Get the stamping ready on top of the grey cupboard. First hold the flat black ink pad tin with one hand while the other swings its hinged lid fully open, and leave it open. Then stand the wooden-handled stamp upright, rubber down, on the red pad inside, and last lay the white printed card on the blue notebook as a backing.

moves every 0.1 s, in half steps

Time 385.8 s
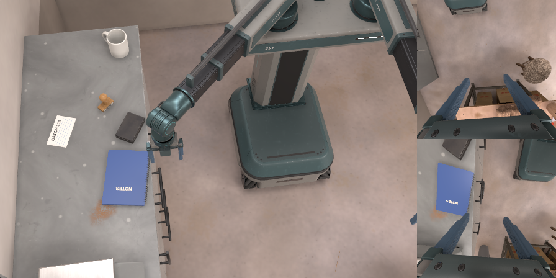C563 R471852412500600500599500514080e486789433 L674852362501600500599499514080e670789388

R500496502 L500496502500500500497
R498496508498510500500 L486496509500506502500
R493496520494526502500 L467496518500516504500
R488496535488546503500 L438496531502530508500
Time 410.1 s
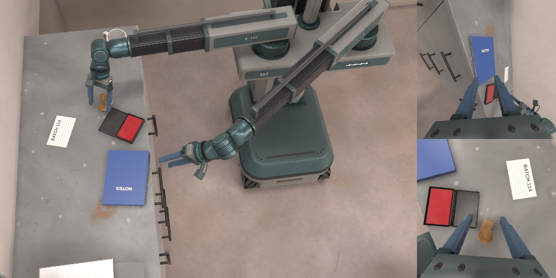C563 R403887483485593466408500539057e437828510 L468867416422562505438421503036e535828432

R518494545
R514494533
R507496518
hold
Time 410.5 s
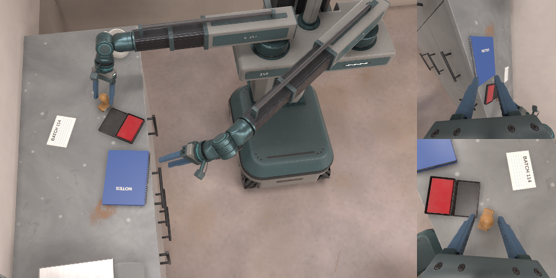C563 R405887489485593465408499539054e440828516 L468867416422562505438421503036e535828432

R502496502
R502496502500500500460
R502496502500500500460
R500496500500500500460
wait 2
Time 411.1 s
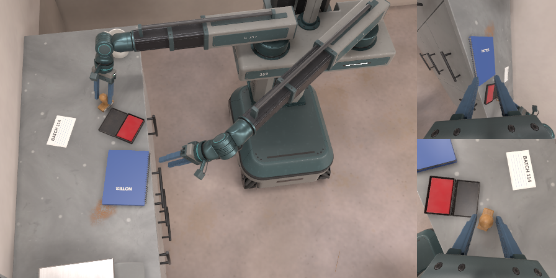C563 R405887489485593466408500539044e440828516 L468867416422562505438421503036e535828432

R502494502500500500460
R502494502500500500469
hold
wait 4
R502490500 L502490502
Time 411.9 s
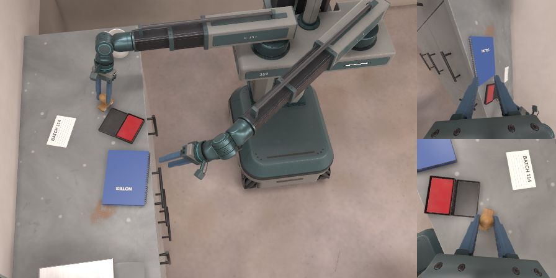C563 R405887489485593466408500539029e440828516 L468867416422562505438421503036e535828432

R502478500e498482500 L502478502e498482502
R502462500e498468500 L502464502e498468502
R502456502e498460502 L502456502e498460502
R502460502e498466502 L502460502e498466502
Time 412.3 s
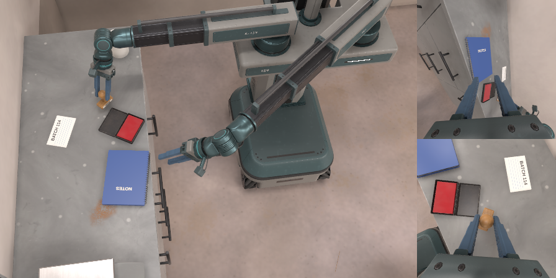C563 R405880489485593466408500539031e440823516 L468861416422562505438421503036e535823432

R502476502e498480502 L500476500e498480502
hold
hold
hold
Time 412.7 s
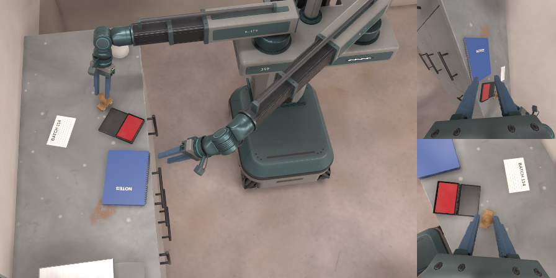C563 R405879489485593466408500539032e440820516 L468859416422562505438421503036e535820432

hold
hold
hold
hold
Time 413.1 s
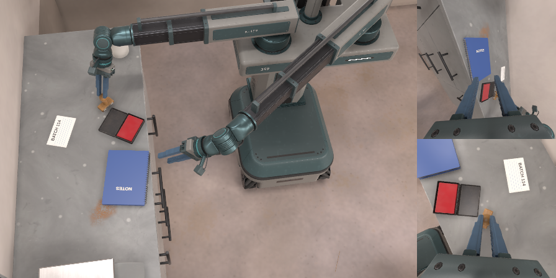C563 R405879489485593466408500539011e440820516 L468859416422562505438421503036e535820432

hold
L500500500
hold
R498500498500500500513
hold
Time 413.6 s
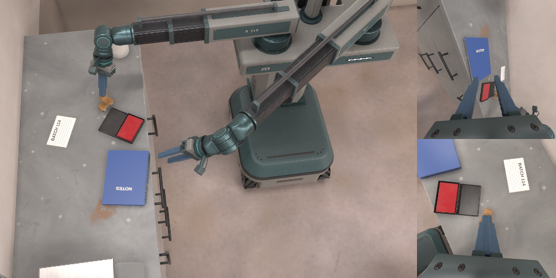C563 R406878490485593465408500539000e440820516 L468859416422562505438421503036e535820432

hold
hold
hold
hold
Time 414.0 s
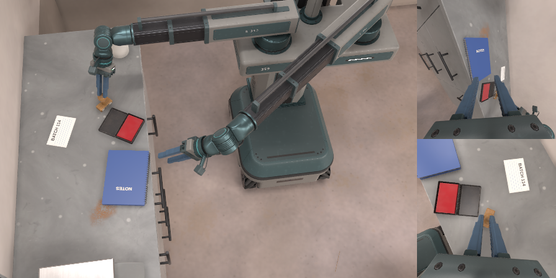C563 R405878489485593465408500539013e440820516 L468859416422562505438421503036e535820432

R500498500500500500522
hold
R500498502500500500525
hold
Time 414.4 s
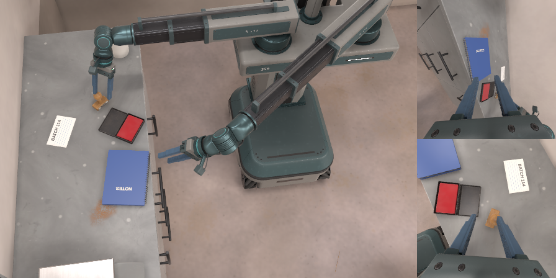C563 R405878489484592465408499539052e440820516 L468859416422562505438421503036e535820432

hold
R500500502
R500500502500500498508
hold
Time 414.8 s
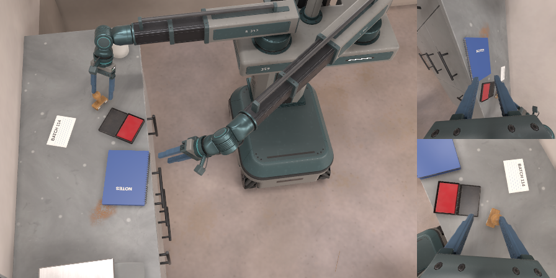C563 R405878490484592465408499539060e441820516 L468859416422562505438421503036e535820432

R500500502
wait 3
R500502502 L502500502
R500514502e494516500 L502512502e502516502
R502530502e494532498 L502528500e500532502
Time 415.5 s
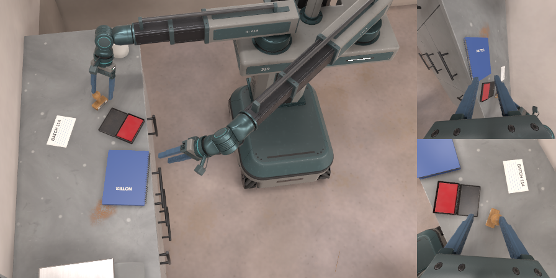C563 R405878490483592464408498539059e441821517 L469860416421562505438421503036e535821432

R498502500500500500500e502506504 L498500500e502506500
R494504498500500496500 L492498500500500500500e500496500
hold
R496502498
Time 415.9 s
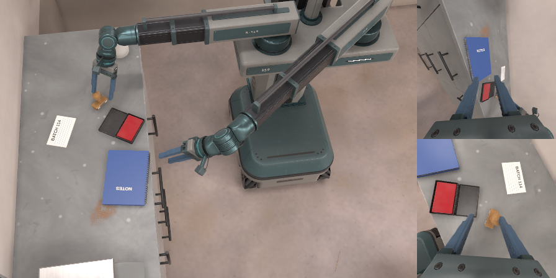C563 R405879490479591464408494539059e443822517 L468860416421561505439421503036e535822432

hold
hold
R498498498 L498494498
R498488498e484484497 L498484498e500484498
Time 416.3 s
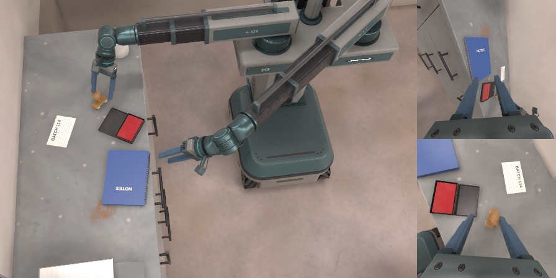C563 R405879490479591464408495539060e443822517 L468860416421561505439421503036e535822432

R500478498e486474497 L500474500e500474500
R502474498e490476499 L504474502e500476500
hold
hold
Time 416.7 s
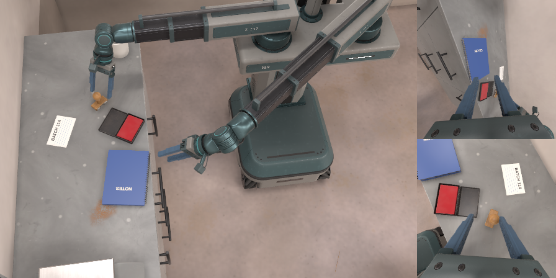C563 R405875489482592464408497539060e441818517 L468857416421562504438421503036e535818432

hold
R488498505502500496500
R476498509502500494500
R472498509502500494500
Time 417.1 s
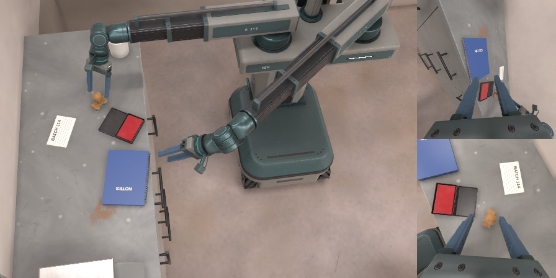C563 R401876490485592465408500539060e438818517 L468857416421562505438421503036e535818432

R478498509502500496500
hold
hold
hold
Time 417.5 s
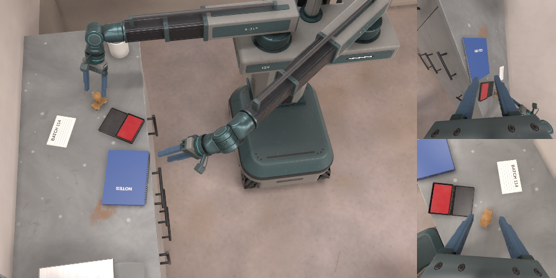C563 R399876491486593465408501539060e434818517 L468857416421562505439421503036e535818432

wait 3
R500496500
R500506502e496510500 L502506500e498510498
R500522502e496526500 L502524500e498526498
R502538502e496540498 L502540500e496540498
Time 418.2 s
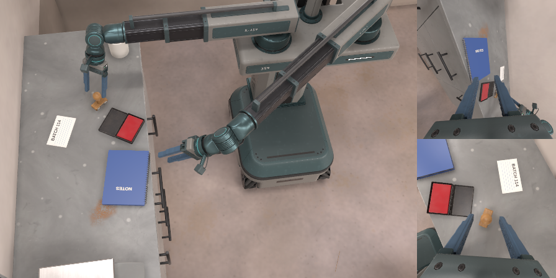C563 R399878491486593465408500539060e433820517 L468858416421562504439421503036e535820432

R502542500e498546498 L500544502e498546500
R502536500e498540498 L500536502e498540500
R502520500e496524500 L502520502e498524500
hold
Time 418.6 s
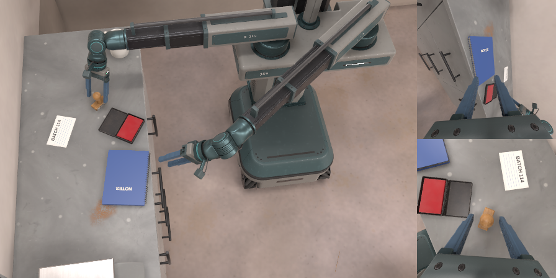C563 R399886491486593465408500539060e433828517 L468867416421562505439421503036e535828432

hold
hold
hold
R500496502500500500460
R500496502500500500460
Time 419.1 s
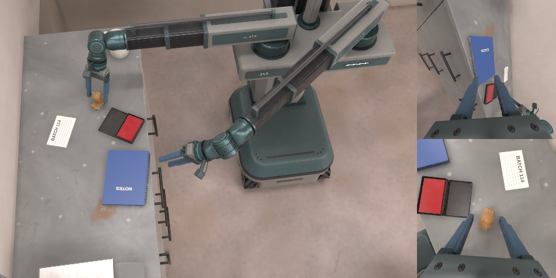C563 R399887491486593465408501539060e433828517 L468867416421562504439421503036e535828432

R502496502500500500460
R502494500500500500460
R502494500500500500460
hold
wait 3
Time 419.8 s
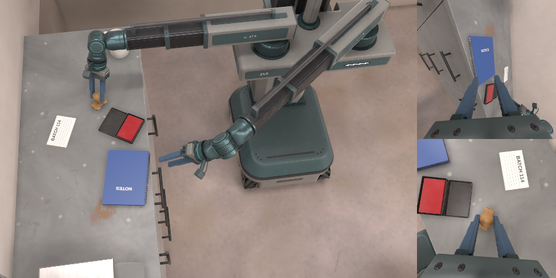C563 R399887491486593465408501539030e433828517 L468867416421562505439421503036e535828432

hold
L502494500
R502484502e498488500 L502484500e498488498
R502468502e498472500 L502470500e498472498
R502456502e498460500 L502458502e498460500
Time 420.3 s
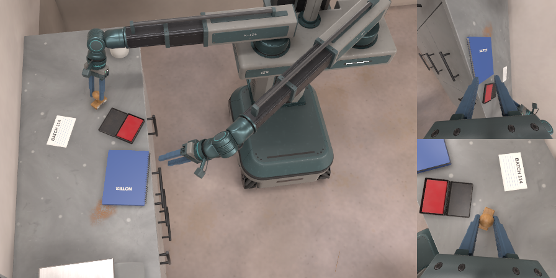C563 R399883491486593465408501539030e433826517 L468863416421562505438421503036e535826432

R502456500e498462500 L502458502e498462500
R500468500e498474500 L500470502e498474500
hold
hold
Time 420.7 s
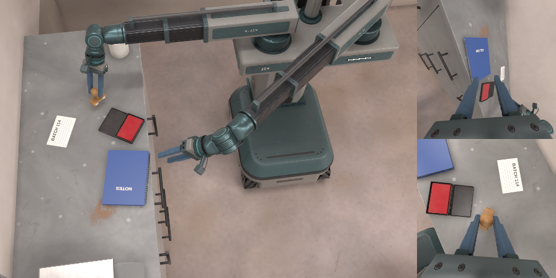C563 R399879491486593465408501539030e433820517 L468859416421562505438421503036e535820432

hold
hold
R521494485500494500500
R544496468500488500500
R567496448500484500500
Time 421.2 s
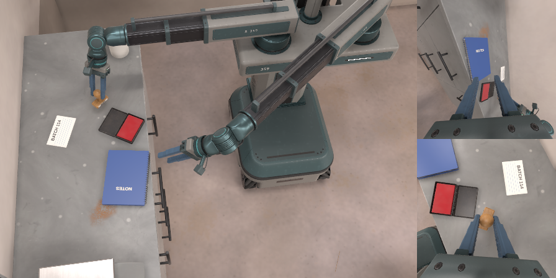C563 R403879488488593465406501535030e436820515 L468859416421562505438421503036e535820432

R579496436500482500500
R587494429500478500500
R587494429500478500500
R579494438500480500500
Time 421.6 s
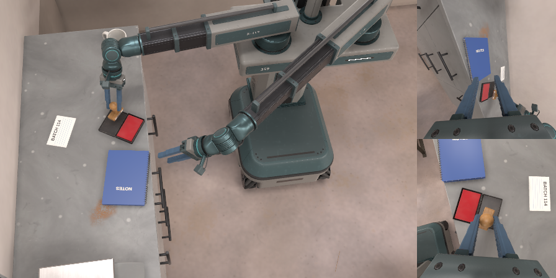C563 R420879474492593464402500521030e449820504 L468859416421562504438421503036e535820432

R567494446500484500500
R550494459498488500500
R535494472498490500500
R519494487
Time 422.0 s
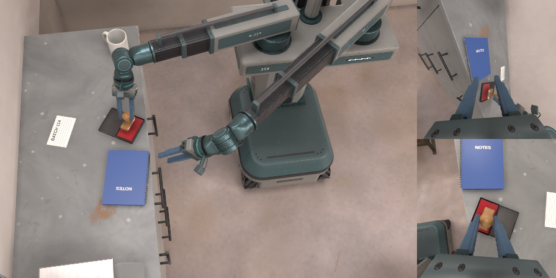C563 R431879465496593463401500512030e458820497 L468859416421562505438421503036e535820432

R508496496
hold
hold
hold
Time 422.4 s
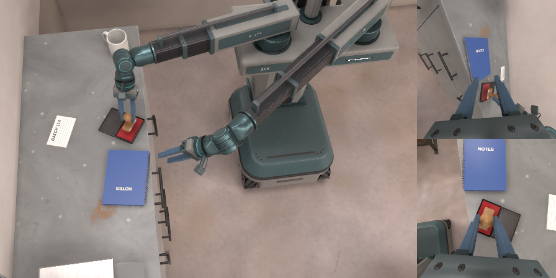C563 R432879464496593463401500511030e458820497 L468859416421562505438421503036e535820432

R502504502e498508500 L502504502e500508498
R502518502e498522500 L502518502e500522498
R502524502e498528500 L502524500e500528498
R500518502e498520498 L502518500e498520498
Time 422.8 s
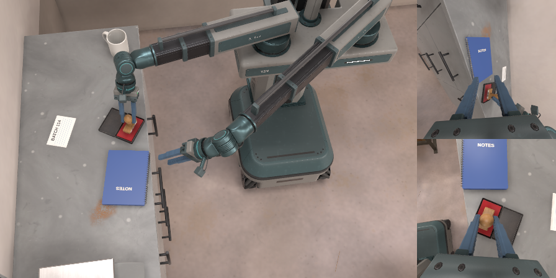C563 R432883464496593463401500511030e458824497 L468863416421562505439421503036e535824432

hold
hold
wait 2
R502496500500500500540
R502496500500500500540
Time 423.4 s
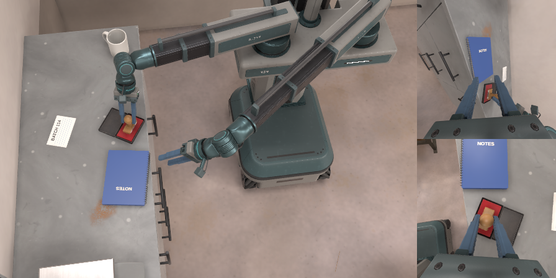C563 R432883464496593463401500511030e458825497 L468864416421562505439421503036e535825432

R502496500500500500540
R502496502500500500540
R502496502500500500536
hold
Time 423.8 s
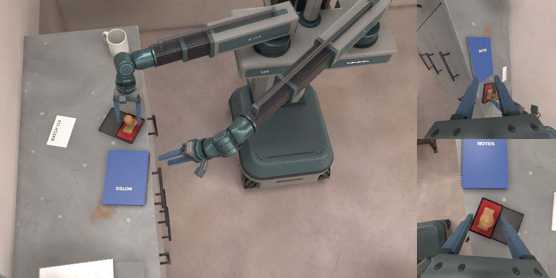C563 R432883464496593463401500511064e458825497 L468864416421562505439421503036e535825432

hold
hold
R501496488
R500496466
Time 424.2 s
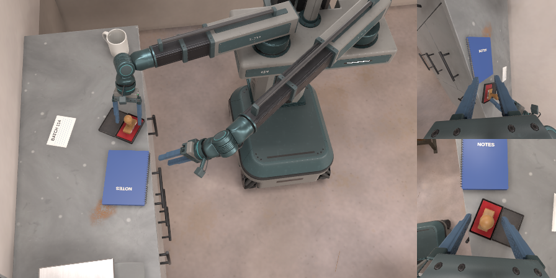C563 R432883462496593463401500511071e458825496 L468864416421562504439421503036e535825432

R483496449502500500500
R455498448504500500500
R426502462508502500500
R403504483512502499500
